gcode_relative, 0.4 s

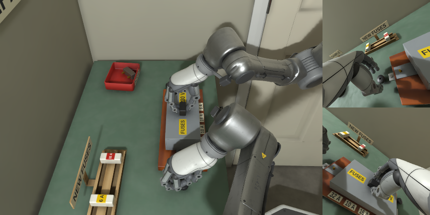R 545 -91 91, 0 0 -100, 95 31 0, 15, tips 16 35 134, 26 66 135, 7 65 135, -11 46 60. L 477 116 37, 1 0 -100, -82 -57 0, 43, tips 14 -21 134, 25 -80 136, 7 -81 135, -11 -44 71. Base. Camera 365 506 713, 27 -65 -71, -94 -35 -4

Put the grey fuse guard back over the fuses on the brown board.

T1 G91 G1 X0.1 Y0.1 Z0.5 A0.0 B0.0 C0.0 S23.3
T1 M100 (thumb) -3.4 -26.2 7.3
T1 M100 (index) 2.5 15.9 4.0
T1 M100 (middle) 0.7 16.1 4.4
T2 G91 G1 X0.0 Y0.0 Z0.0 A0.0 B0.0 C0.0 S43.3
